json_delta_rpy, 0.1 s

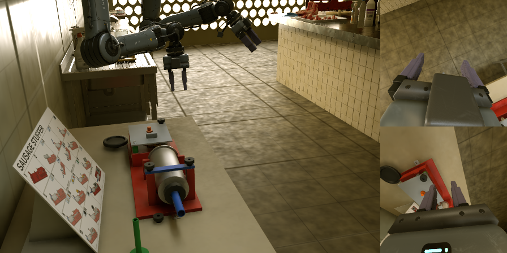R 232 -54 238, 10 -10 -99, 95 31 6, 37. L 466 275 347, 64 6 -77, -3 -99 -10, 94. Base. Camera 748 -1402 643, -31 88 -37, 95 32 -4

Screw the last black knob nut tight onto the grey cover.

{"right": {"position": {"x": 18.2, "y": -13.5, "z": 6.4}, "rotation": {"roll": -0.8, "pitch": -0.6, "yaw": -0.7}}}
